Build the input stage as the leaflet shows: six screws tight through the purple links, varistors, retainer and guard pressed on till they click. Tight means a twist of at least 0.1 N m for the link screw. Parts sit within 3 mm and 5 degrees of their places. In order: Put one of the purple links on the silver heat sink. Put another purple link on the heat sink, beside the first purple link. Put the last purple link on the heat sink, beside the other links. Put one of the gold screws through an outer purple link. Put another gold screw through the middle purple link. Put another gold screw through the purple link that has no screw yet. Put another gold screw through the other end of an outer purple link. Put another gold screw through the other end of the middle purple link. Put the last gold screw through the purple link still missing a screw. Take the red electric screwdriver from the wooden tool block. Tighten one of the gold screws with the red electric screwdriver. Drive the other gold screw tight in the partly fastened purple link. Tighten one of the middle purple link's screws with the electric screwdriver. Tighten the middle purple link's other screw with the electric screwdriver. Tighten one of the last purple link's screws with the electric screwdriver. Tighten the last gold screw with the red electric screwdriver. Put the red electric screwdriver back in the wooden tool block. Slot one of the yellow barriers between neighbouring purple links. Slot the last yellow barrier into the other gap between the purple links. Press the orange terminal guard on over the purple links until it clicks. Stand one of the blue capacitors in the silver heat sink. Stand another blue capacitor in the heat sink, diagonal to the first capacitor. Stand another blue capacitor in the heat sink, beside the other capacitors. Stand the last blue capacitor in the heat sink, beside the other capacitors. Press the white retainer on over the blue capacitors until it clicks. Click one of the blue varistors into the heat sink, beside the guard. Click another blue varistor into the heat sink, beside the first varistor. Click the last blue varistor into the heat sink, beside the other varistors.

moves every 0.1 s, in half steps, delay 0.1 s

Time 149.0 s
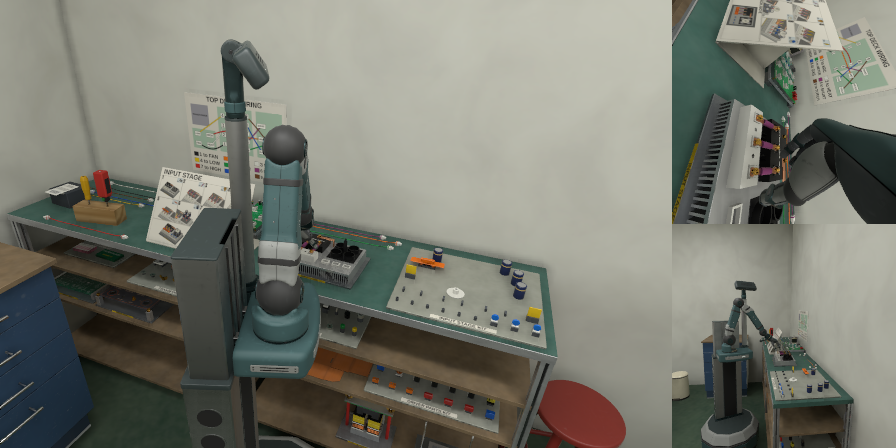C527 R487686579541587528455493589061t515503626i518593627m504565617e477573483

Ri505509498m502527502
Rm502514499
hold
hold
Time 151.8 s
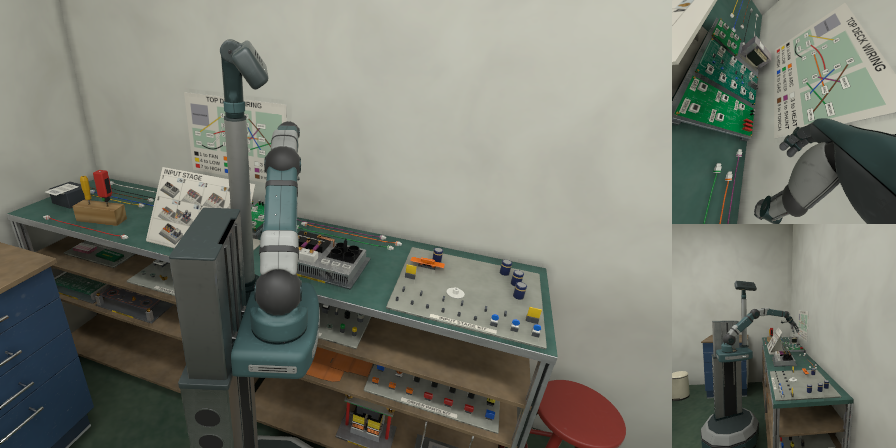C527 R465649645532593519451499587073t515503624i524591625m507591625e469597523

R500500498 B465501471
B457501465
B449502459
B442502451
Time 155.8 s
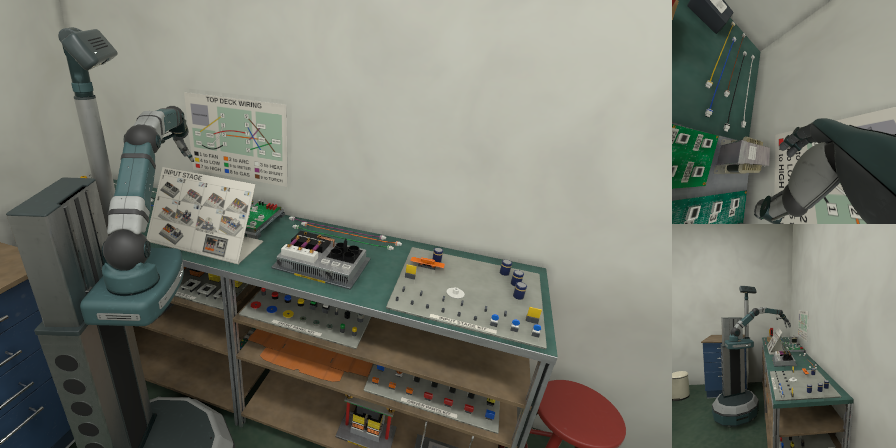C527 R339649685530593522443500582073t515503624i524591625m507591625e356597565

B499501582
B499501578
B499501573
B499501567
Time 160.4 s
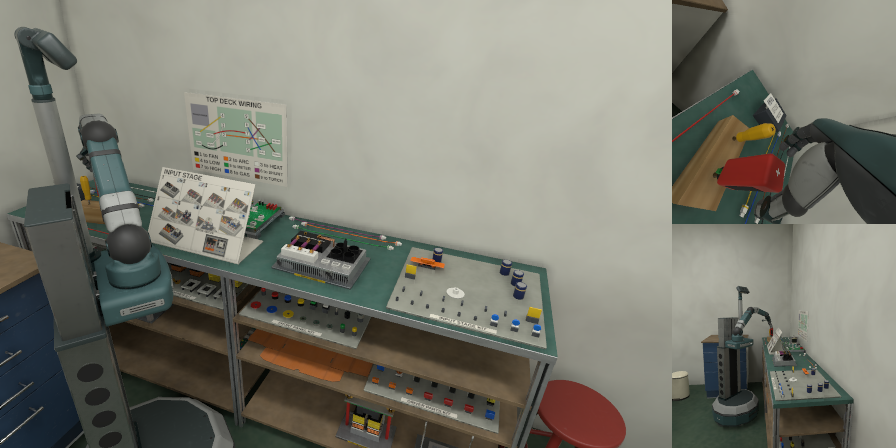C527 R266661661519593532414500551073t515503624i524591625m507591625e331595560

R500530500
R501520498
hold
R500500500
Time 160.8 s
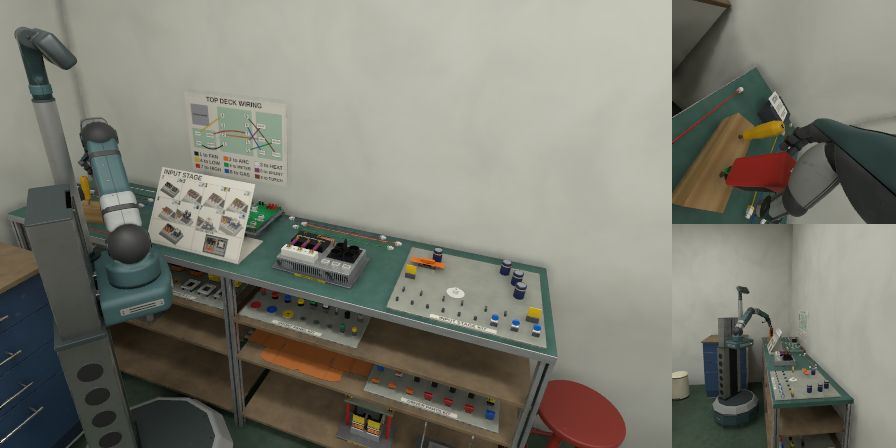C527 R266666661519593532414500551073t515503624i524591625m507591625e330596560

hold
Rt500506500i500495500m500495500
hold
Ri500495500m500495500
Rt500505500i500495500m500495500
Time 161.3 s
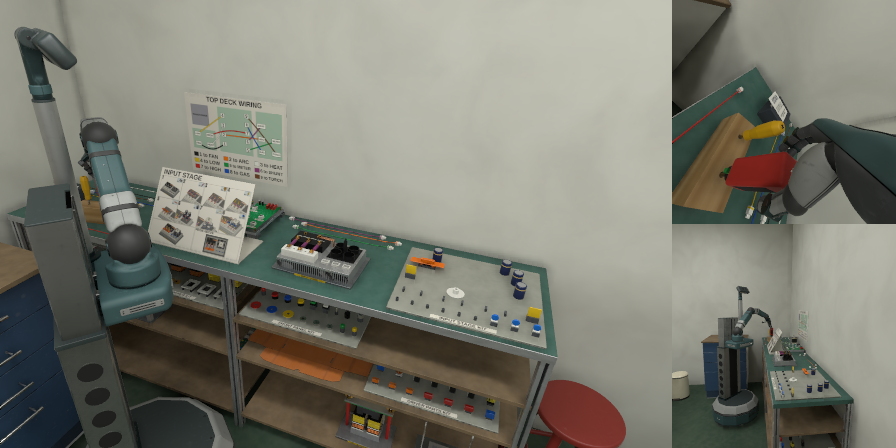C527 R266666661519593532414500551063t515508624i524586625m507586625e330596560

Rt500505500i500495500m500495500
Rt500505500i500495500m500495500
Rt500504500i500495500m500495500
Rt500504500i500495500m500495500
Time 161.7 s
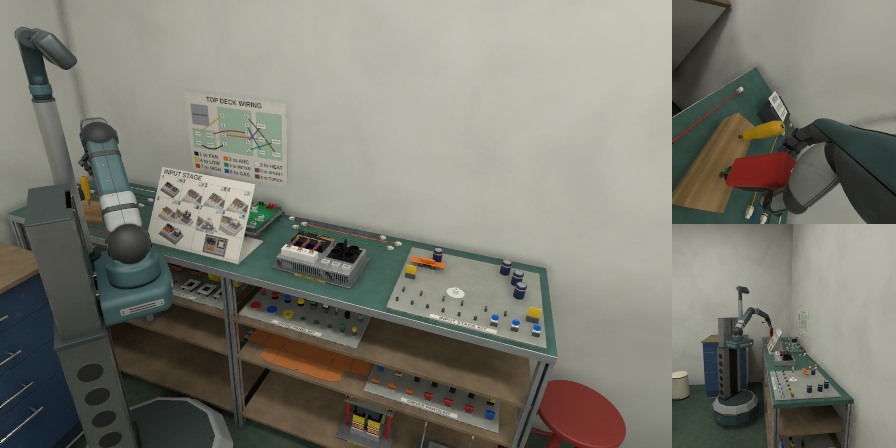C527 R266666661519593532414500551052t515513624i524580625m506581625e330596560

Rt500504500i500495500m500495500
Rt500504500i500495500m500495500
Rt500499500i500495500m500499500
Ri500495500
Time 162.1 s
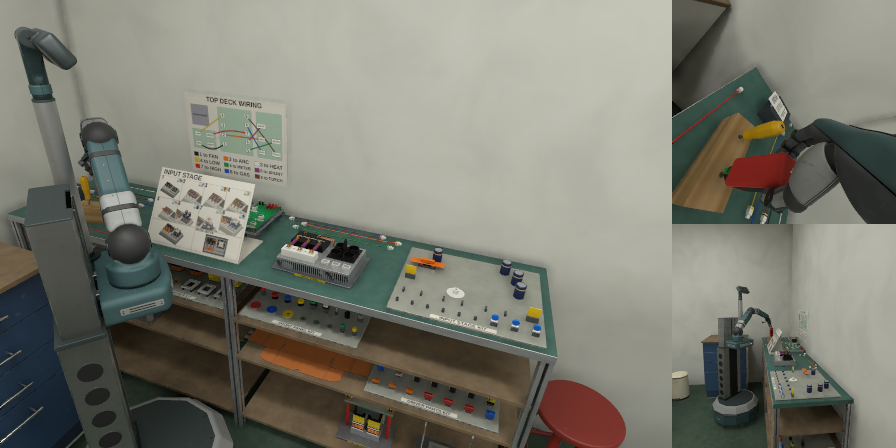C527 R266666661519593532414500551045t515515624i524574625m506577626e330596560

Ri500495500
Ri500495500
Ri500494500
Rt500508499i500497499m500496499
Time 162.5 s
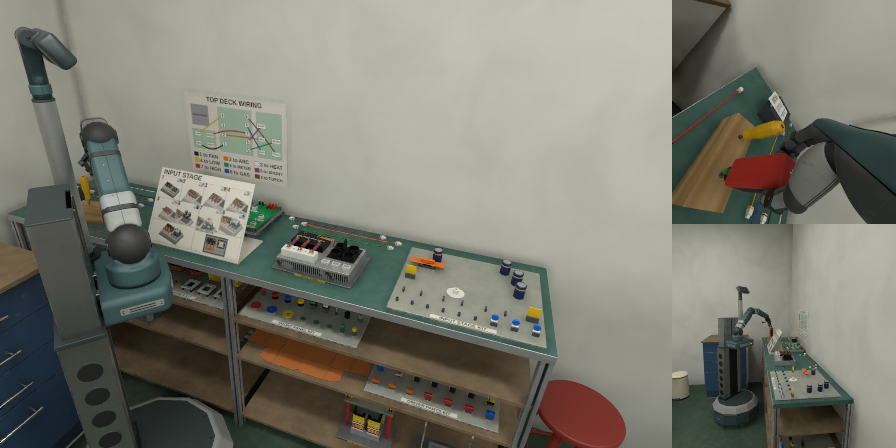C527 R266666661519593532414500551044t515513624i524569626m506577626e330596560

Rt502524496i499490497m500489497
Rt503538490i498484495m499483495
Rt504540488i497481494m499482494
Rt504540487i497478493m499480493
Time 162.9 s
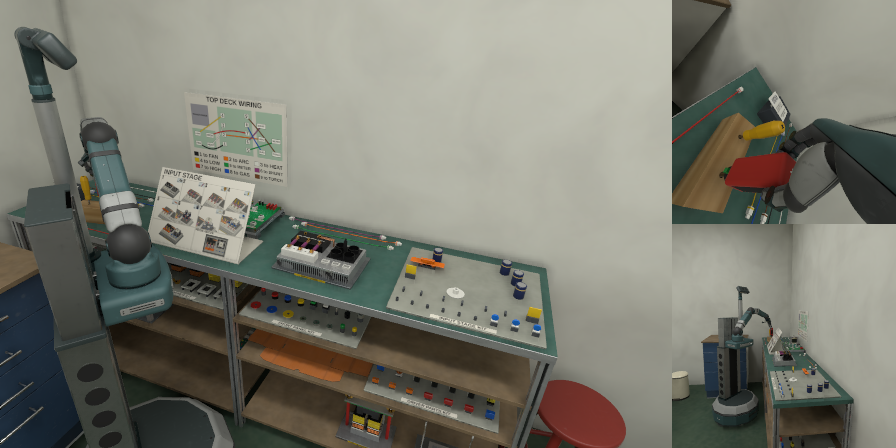C527 R266666661519593532414500551038t515518624i524569625m506574625e330596560

hold
hold
Rt503540486
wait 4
R501478498
R501458498
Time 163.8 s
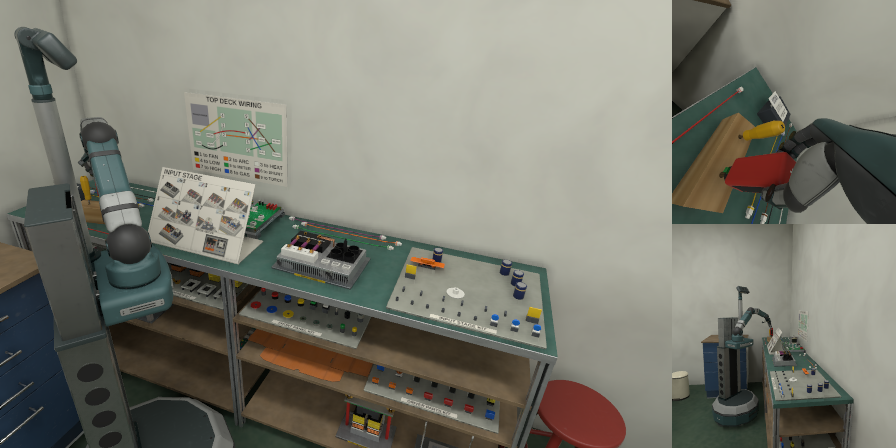C527 R266665661519593532414500551038t516518624i525568626m506574625e330596560

R500442500
R501442498
R500444500
R501444498
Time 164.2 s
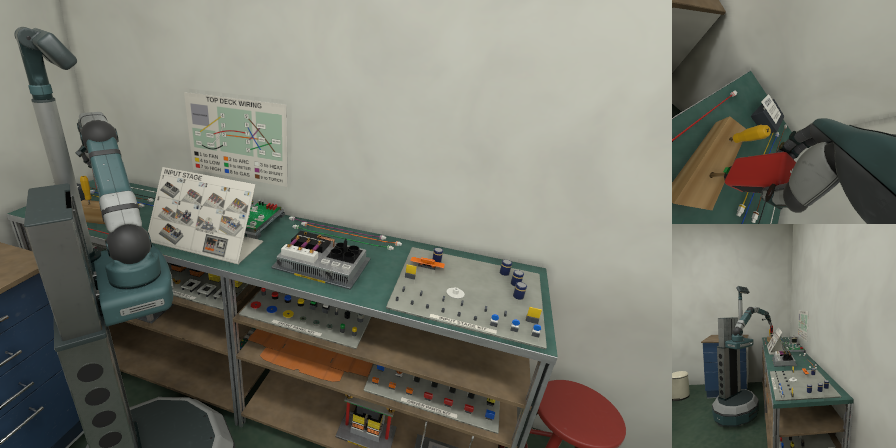C527 R266654661519593532414500551038t516518624i525568626m506574625e331594559

R511444496
R526442491500502500500
R557448481500506500500
R583450472500510500500
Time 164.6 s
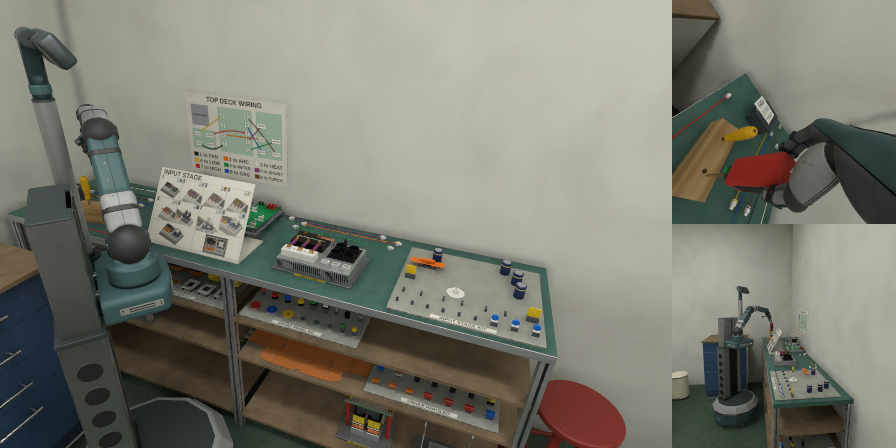C527 R271643659520593532415500552038t516518624i525568626m506574625e335589555

R597452463500512500500
R599452460500512500500
R599454457498512499500
R599452454498512499500
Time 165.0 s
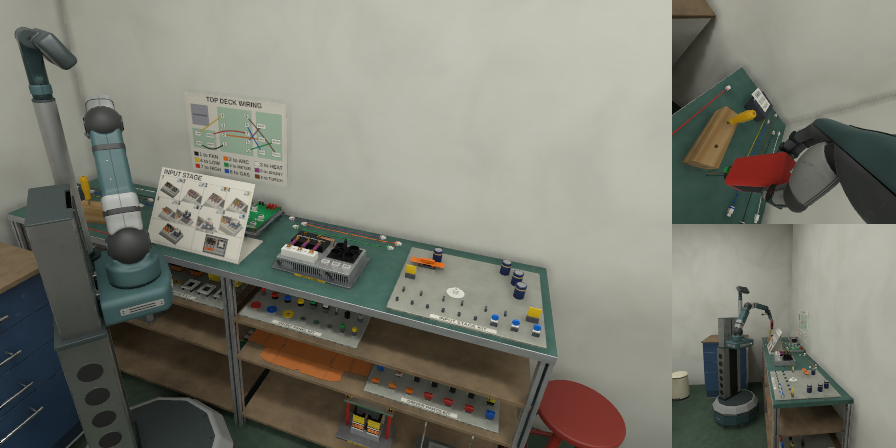C527 R291634651521593531419499559038t516518624i525568626m506574625e346579543

R597452450498512499500
R594452447498512499500
R593452446498512499500
R591450442500512500500
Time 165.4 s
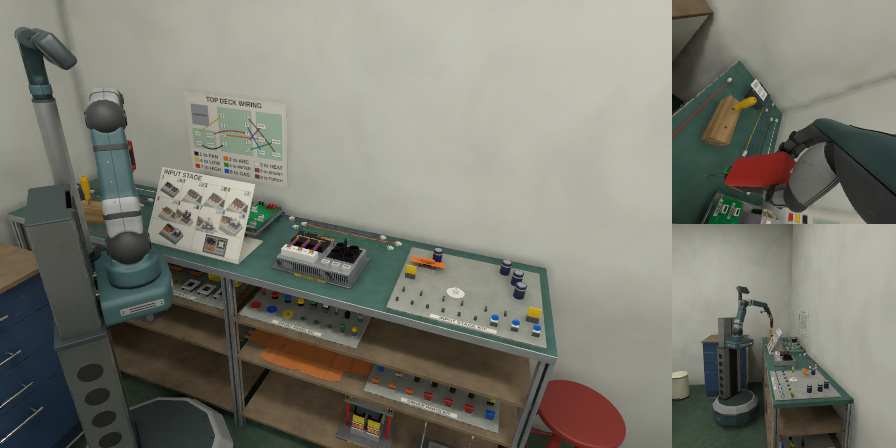C527 R310625641524593529424499565038t516518624i525568626m506574625e356572528

R590450438498512499500
R590450438498512499500
R591454445498514499500
R598458453498518499500
